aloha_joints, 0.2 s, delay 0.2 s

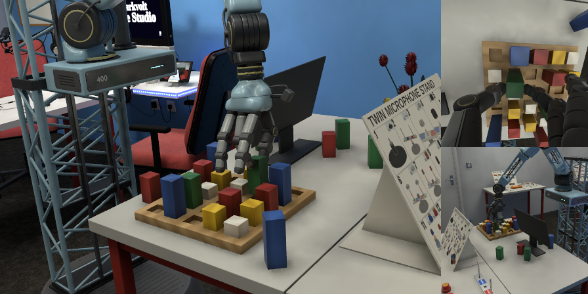R joints -31 46 -40 112 46 31 48, 698 -23 917, 11 -10 -99, 6 -99 10, 29, tips 0 -27 175, 30 105 171, 0 26 178, -30 94 176. Torso joints 568. Camera 1394 -862 1302, -66 68 -31, 73 67 -7
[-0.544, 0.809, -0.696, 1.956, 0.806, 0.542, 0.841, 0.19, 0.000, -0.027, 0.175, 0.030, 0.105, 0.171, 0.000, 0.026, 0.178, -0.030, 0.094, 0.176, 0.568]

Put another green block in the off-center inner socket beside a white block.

[-0.546, 0.820, -0.694, 1.951, 0.805, 0.524, 0.839, 0.10, 0.000, -0.005, 0.167, 0.030, 0.098, 0.175, 0.000, -0.009, 0.163, -0.030, 0.094, 0.176, 0.568]
